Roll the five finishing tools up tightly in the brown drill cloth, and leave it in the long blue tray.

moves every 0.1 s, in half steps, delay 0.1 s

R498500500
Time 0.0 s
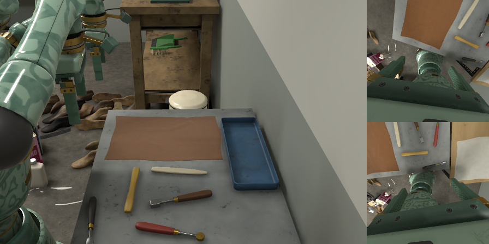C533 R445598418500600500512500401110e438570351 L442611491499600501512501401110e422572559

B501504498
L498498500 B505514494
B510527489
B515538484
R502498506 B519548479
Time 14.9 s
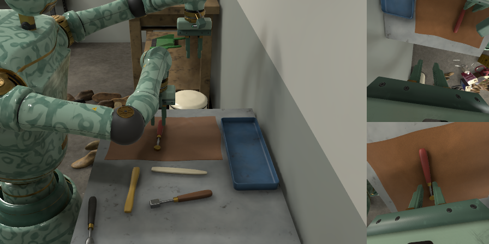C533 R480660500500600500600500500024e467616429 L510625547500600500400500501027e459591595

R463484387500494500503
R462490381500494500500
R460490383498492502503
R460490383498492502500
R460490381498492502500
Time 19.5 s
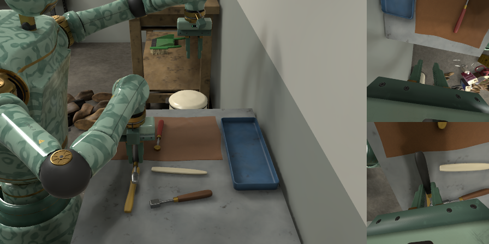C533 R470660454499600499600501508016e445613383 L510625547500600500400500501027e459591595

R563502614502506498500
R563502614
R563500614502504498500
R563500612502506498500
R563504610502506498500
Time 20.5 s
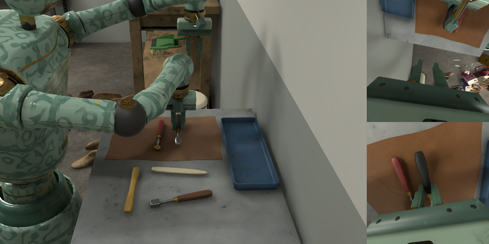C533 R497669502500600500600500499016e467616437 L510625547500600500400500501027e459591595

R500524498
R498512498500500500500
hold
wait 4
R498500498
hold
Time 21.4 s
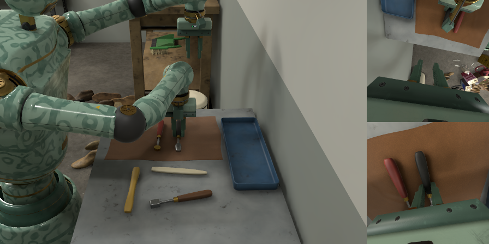C533 R497674502500600500600500499016e466620437 L510625547500600500400500501027e459591595

hold
hold
R498500500500500500510
R498500500500500500508
hold
R500498500
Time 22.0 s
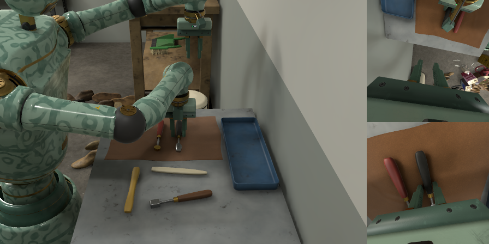C533 R497674502500600500600500499024e466620436 L510625547500600500400500501027e459591595

R500476500
R500436500
R498416486500506500500
R495424460500520500503
R492448426500536500506
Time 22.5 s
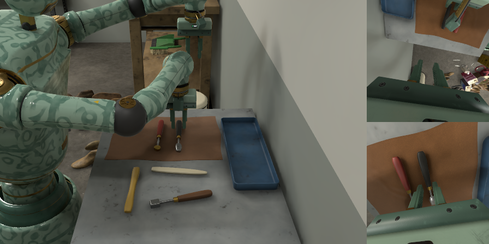C533 R497663501500600500600500498024e467614435 L510625547500600500400500501027e459591595

R489468394500552502500
R486480374500562502504
R486484368500564502500
R486484368498564502504
R486484368498564502500
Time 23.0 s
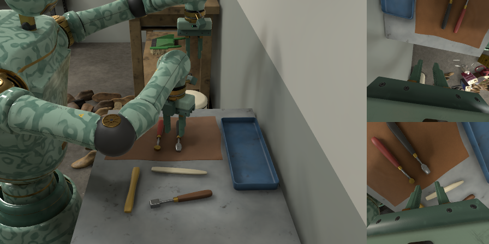C533 R494654474500600501588500453034e462612409 L510625547500600500400500501027e459591595

R484484367498566502504
R484486367498566502500
R486486372498562502504
R488486378500560500500
R489490406500546500500
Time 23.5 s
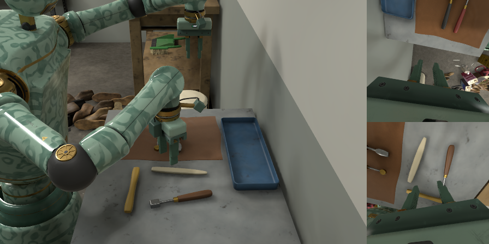C533 R491650439500600500548500412046e447612384 L510625547500600500400500501027e459591595

R492494444498526502500
R497496478498512502500
R500498494
R498500498
hold
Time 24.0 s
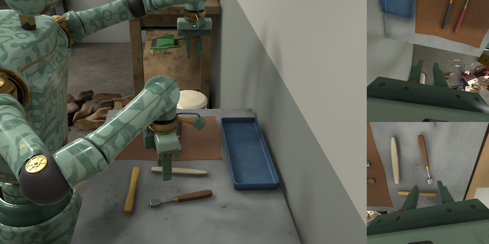C533 R489648426500600500525500403046e439611377 L510625547500600500400500501027e459591595

hold
R534544507
R564586514
R558602514500502500500
R534588509
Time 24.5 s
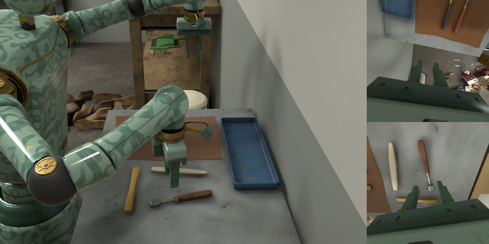C533 R496657427499600500526500403046e442616380 L510625547500600500400500501027e459591595

R514566502
R504544500
R500526500
R500512500500500498460
R500502500500500498460
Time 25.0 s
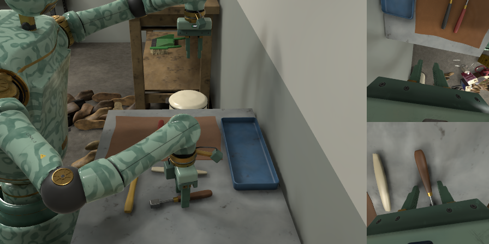C533 R500674428499600500525500403046e443624384 L510625547500600500400500501027e459591595

R500500500500500500460
R498500500500500500483
hold
hold
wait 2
R500460502500498500500
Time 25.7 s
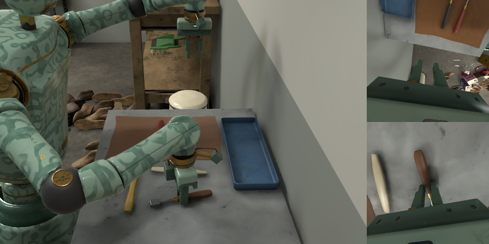C533 R500674428500600500525500403016e443624384 L510625547500600500400500501027e459591595

R498422510500494500500
R493422536500482500500
R488450566500468500500
R485478594500452500500
R483494614500442500500
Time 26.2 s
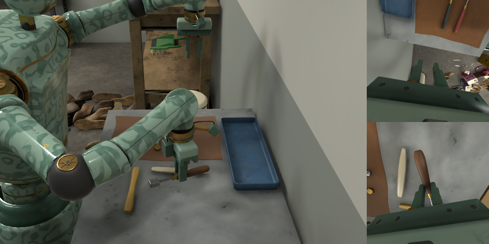C533 R499660437500600500541500409016e447617386 L510625547500600500400500501027e459591595

R480500621500440500500
R478498621500440500500
R478500621502438500500
R478500621502438500500
R480500621502438500500
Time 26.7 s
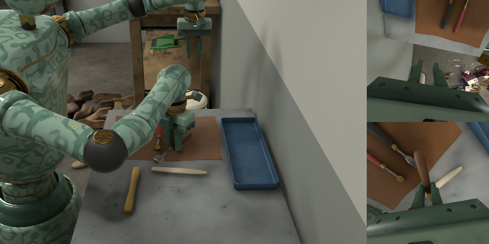C533 R494660470500600500584500446016e460616404 L510625547500600500400500501027e459591595

R480502621502438500500
R480504615502442498500
R481512605502448498500
R488532570502464498500
R495550532500484500500
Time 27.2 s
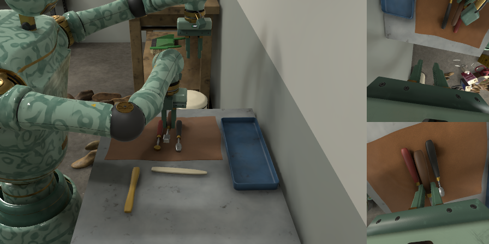C533 R489663500500600500600500496016e467614430 L510625547500600500400500501027e459591595

R498552508502496500500
R500538500
R498522498
R498510498
hold
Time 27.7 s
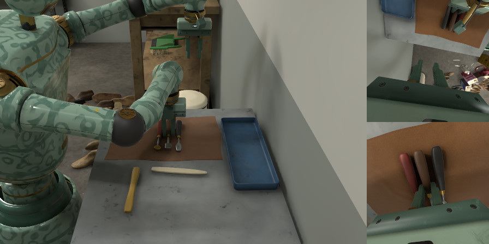C533 R489673502500600500600500499016e466620433 L510625547500600500400500501027e459591595

R500500500
hold
hold
R498498500500500500510
R498498500500500500508
hold
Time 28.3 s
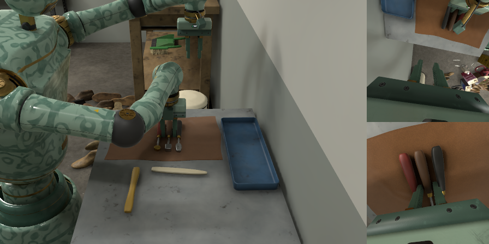C533 R489674502500600500600500499026e466621433 L510625547500600500400500501027e459591595

hold
R500496500
R500480500
R498464500
R498468498
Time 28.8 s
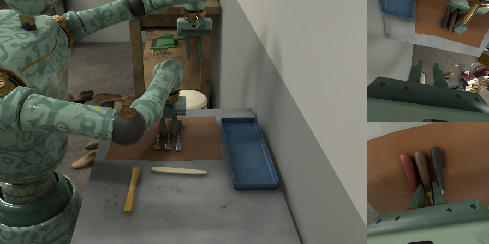C533 R489671502500600500600500499024e466620433 L510625547500600500400500501027e459591595

R500482498500500500540
R500490500500500500540
R500492500500500500540
R498498500500500500530
R498506500
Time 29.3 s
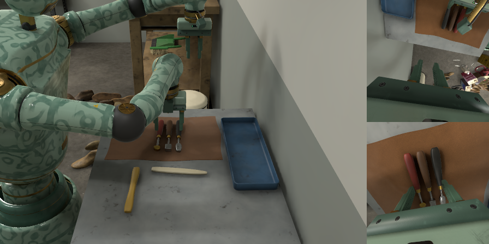C533 R489667502500600500600500499085e467617433 L510625547500600500400500501027e459591595

R498518500
R498528500
R498524500
R500512500500500500487
R500506500
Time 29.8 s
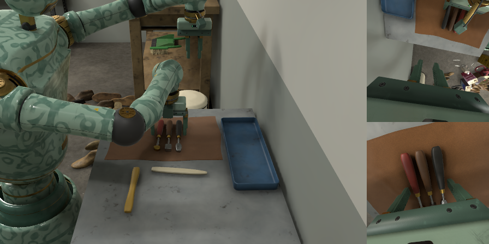C533 R489672502500600500600500499094e466620433 L510625547500600500400500501027e459591595

R498504500500500500479
R498502500
R498502500500500498487
hold
R500502500
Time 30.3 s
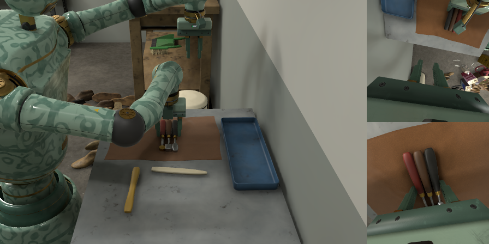C533 R489673502500600500600500499058e466620433 L510625547500600500400500501027e459591595

hold
hold
hold
R498502500500500500508
hold
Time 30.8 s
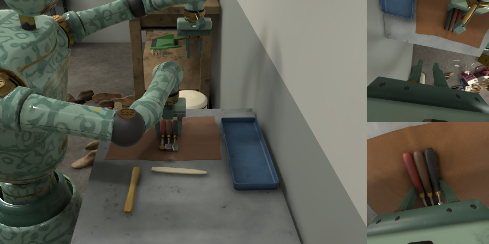C533 R489673502500600500600500499062e466621433 L510625547500600500400500501027e459591595

hold
hold
R500478500
R500440498
R502420492498492500500
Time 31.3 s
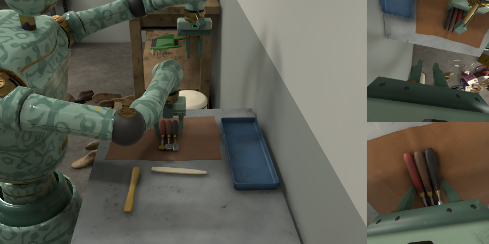C533 R489670502500600500600500499066e466620433 L510625547500600500400500501027e459591595

R509426480498482500500
R517446461500464500495
R526466437500444500500
R532478423500432500496
R534482421500428500500
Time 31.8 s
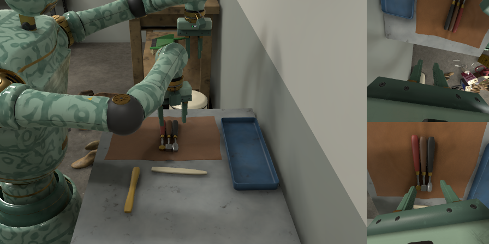C533 R494656491500600500595500532057e467607426 L510625547500600500400500501027e459591595

R534482421500428500496
R536484419498428500500
R536484419498428500496
R534484421500428500500
R532484423500430500496
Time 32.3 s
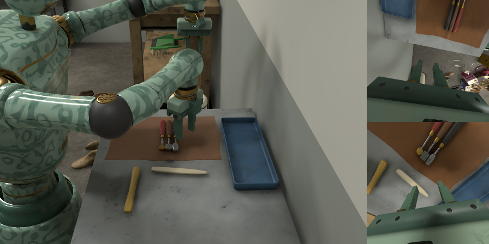C533 R503651470500600500555500584049e463599411 L510625547500600500400500501027e459591595

R532484427498434498500
R524486445498448498500
R513490468500470500500
R504496486500488500500
hold
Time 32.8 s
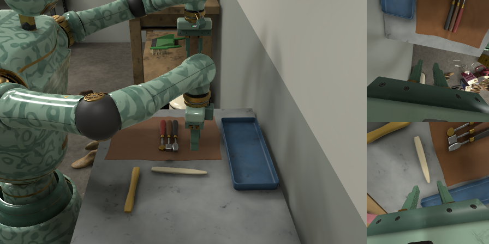C533 R509648456500600500513500599045e459594404 L510625547500600500400500501027e459591595

hold
hold
hold
R462542501500498500500
R430586502
R434600502
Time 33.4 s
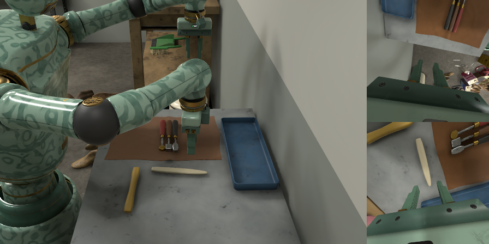C533 R504654456500600500511500599045e458596402 L510625547500600500400500501027e459591595

R458588503
R478566501
R492542500
R498524500
R498514500500500500460
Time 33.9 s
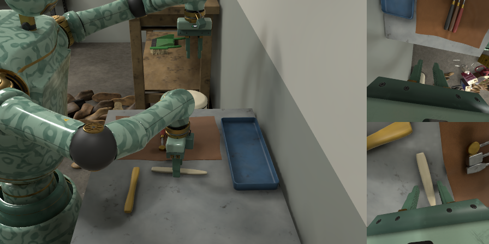C533 R497673456500600500511500599045e456608397 L510625547500600500400500501027e459591595

R498504500500500500460
R500500500500500500469
hold
hold
hold
R498458502500502500500
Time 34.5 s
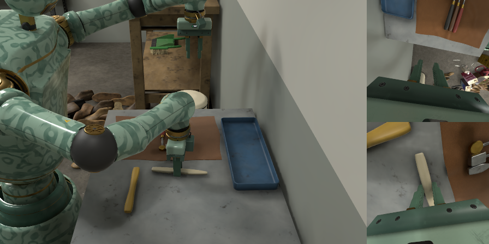C533 R497674456500600500511500599022e457609397 L510625547500600500400500501027e459591595

R496420508500508500500
R493424526500524500500
R489454546500540500500
R486480566500558500500
R482494577500570500500e526522553
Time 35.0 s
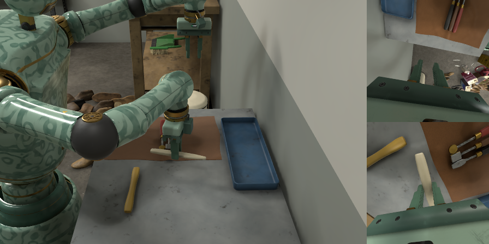C533 R496661461500600500528500596022e458603400 L510625547500600500400500501027e459591595

R479500581500574500500
R479502581502576500500
R481502581502576500500
R479502581500576500500
R479502583500574500500
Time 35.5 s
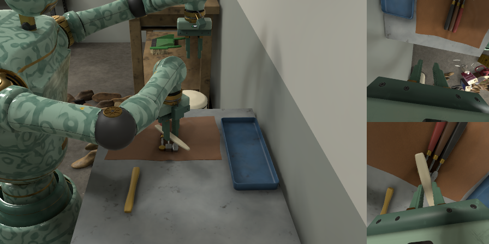C533 R491660482500600500582500557022e465609415 L510625547500600500400500501027e459591595

R482504579502572500500
R484518564502558500500
R489532546500542500500
R493536524500522500500
R496532508
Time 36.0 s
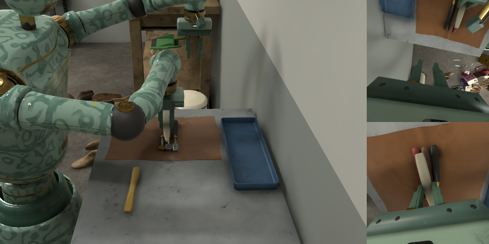C533 R487665501499600500600501503022e467615432 L510625547500600500400500501027e459591595

R498522500
R498512498
hold
hold
R500498500500502500500
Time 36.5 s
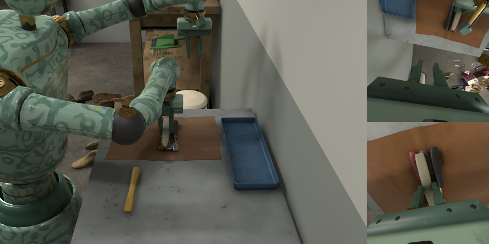C533 R487670502500600500600500500022e467619433 L510625547500600500400500501027e459591595

hold
hold
R498498500500500500510
R498498500500500500508
hold
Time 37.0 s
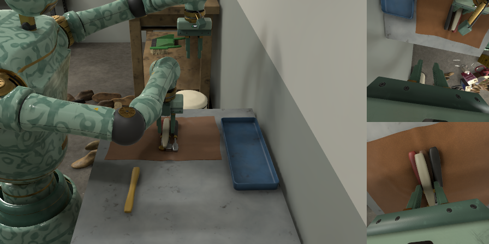C533 R487670502499600500600501499031e467619433 L510625547500600500400500501027e459591595

hold
R500494500
R498462498
R496430490
R487432460500500498503
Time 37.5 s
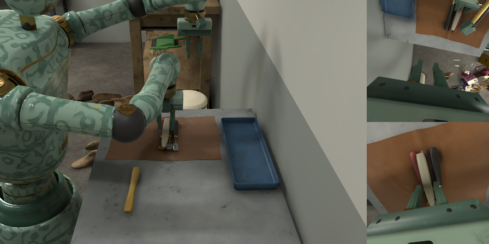C533 R487665501500600500600500499030e467617432 L510625547500600500400500501027e459591595

R478454425500500500505
R471472397
R468480383500502502503
R466484379
R466484377498500500503
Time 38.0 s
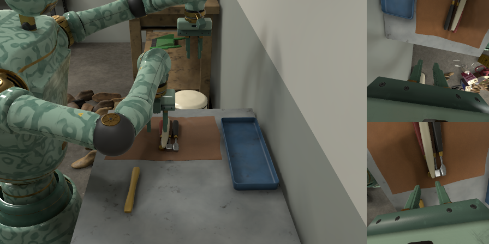C533 R480654478500600501600500498038e463611412 L510625547500600500400500501027e459591595

R464486377498500500500
R464486379
R466484379498502502500
R466484379498502502505
R466486385
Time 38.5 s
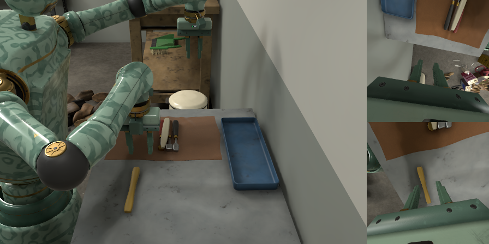C533 R471650446501600500600499497046e445608382 L510625547500600500400500501027e459591595

R469488397
R480492429
R489496464
hold
hold
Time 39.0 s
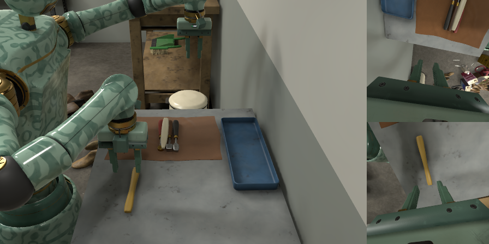C533 R466648427500600500600500497046e426606368 L510625547500600500400500501027e459591595

hold
R497544528
R496588556
R496600552
R497586532
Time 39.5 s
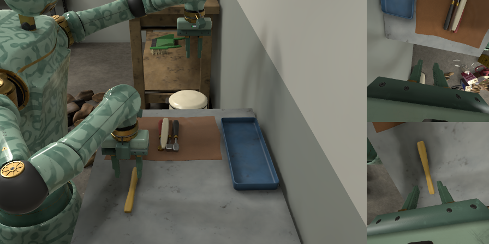C533 R465660434500600499600500497046e430610370 L510625547500600500400500501027e459591595

R496562514
R498538506
R500522502
R500512500502500500460
R498504500502500500460
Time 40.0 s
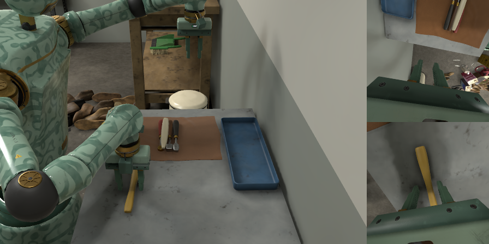C533 R465673437500600500600500497046e432618373 L510625547500600500400500501027e459591595

R498500500500500500466
hold
hold
hold
R500458502
R502420506
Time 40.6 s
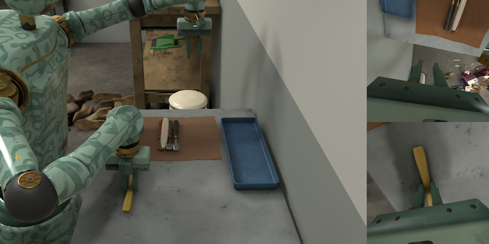C533 R465673437500600500600500497016e432618373 L510625547500600500400500501027e459591595

R511422530
R524448561
R537476591
R543494609500498500500
R544500615
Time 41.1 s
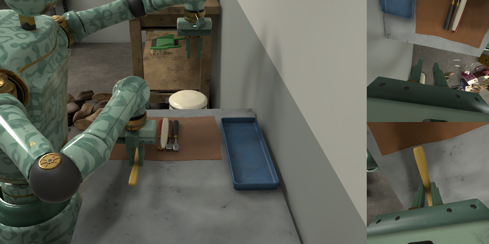C533 R470659448499600500600501497016e445613382 L510625547500600500400500501027e459591595

R544502617
R544502617
R546502617502498498500
R546502617
R545504613
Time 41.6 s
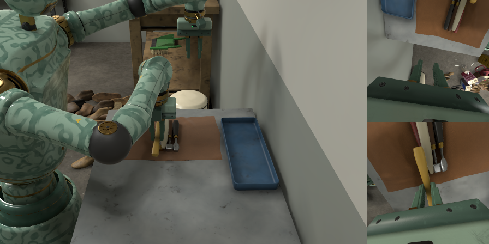C533 R483659479499600499600501499016e463613411 L510625547500600500400500501027e459591595

R539516597
R530528573
R517534541502498496500
R506532512
R500522500
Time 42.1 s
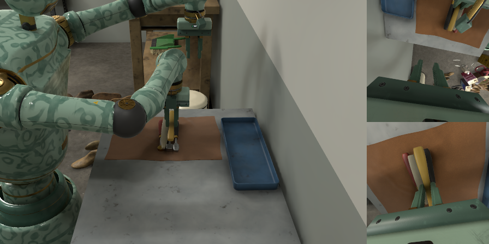C533 R492664502499600499600501499016e467615434 L510625547500600500400500501027e459591595

R498512498
hold
hold
hold
R500498500500500500510 L517534480
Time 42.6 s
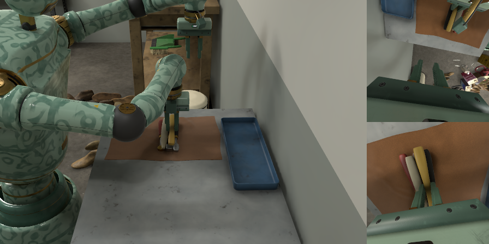C533 R492668502500600500600500500016e467617434 L510625547500600500400500501027e459591595

R500494500500500500508 L533570461
R506466496 L542588451
R516438486 L541586453
R547452463 L539584453
R582486440 L539584453500500498497
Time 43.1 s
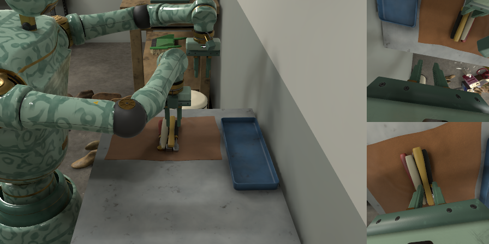C533 R494661500500600500600500500024e467613433 L518641538499600500400499501027e464601586

R602508425 L541582455500498498497
R604512423 L535574459500498498497
R598512427 L523548473
R588510435498500498500 L510522486
R559506456
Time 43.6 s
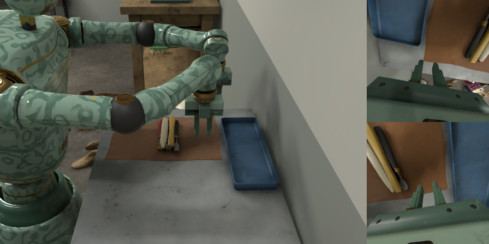C533 R518661482499600501600501500024e467609431 L526661528499600500400499501024e468611571

R531502479
R510500492 L500498500
hold
hold
hold
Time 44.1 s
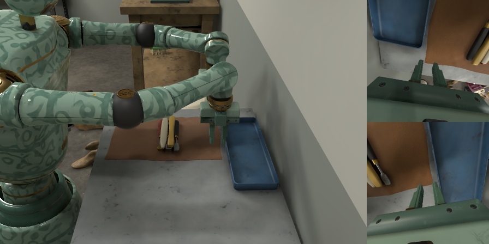C533 R527662476500600500600500500024e468608435 L527662527500600500400500501024e468611570

R502518498 L496530508
R506538494 L494558514
R506542494 L496558512
R504536496 L498538506
R500528498 L498520500
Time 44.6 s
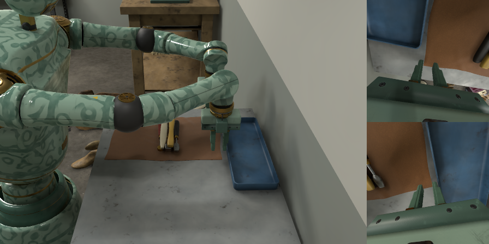C533 R528668475500600500600500500024e468612435 L527671529500600500400500501024e468617572

R498524500 L498510500
hold
R500502500
hold
hold
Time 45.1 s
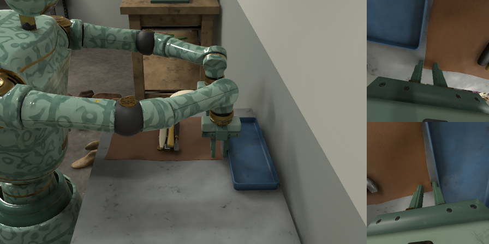C533 R528674475500600500600500500024e467615436 L526674529500600500400500501024e467619572

L500498500
R498500500 L500500500
R498502500 L498502500
R498504500 L498504500
R498506500 L500506500
